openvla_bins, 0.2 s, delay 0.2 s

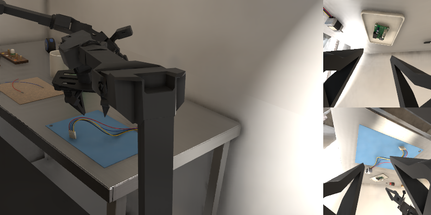R -162 7 891, 5 68 73, -99 -8 15, 51. L -102 -99 1208, 66 69 29, 1 -40 92, 54. Camera 520, 9 -91 -41

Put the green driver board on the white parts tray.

137 130 118 128 128 129 209 128 128 128 128 128 128 208
